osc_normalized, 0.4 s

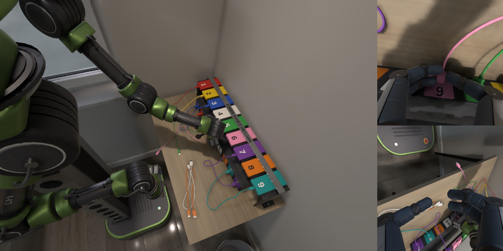R 230 -158 120, 24 53 -81, -1 84 55, 25, tips 0 -22 129, 12 20 130, -12 20 131. L 556 -12 23, 15 -3 -99, -3 100 -4, 9, tips 0 17 129, 12 -4 130, -12 -13 130. Base. Camera 254 -455 910, 20 54 -82, 94 -33 1

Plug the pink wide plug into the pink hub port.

[-0.003, 0.001, 0.001, 0.000, 0.000, 0.000, 0.61, 0.000, 0.000, 0.000, 0.000, 0.000, 0.000, 0.000, 0.000, 0.000, 0.032, -0.006, 0.000, 0.009, -0.003, -0.071, 1.00, 0.000, 0.000, 0.000, 0.000, 0.000, 0.000, 0.000, 0.000, 0.000, 0.000, 0.000, 0.000]
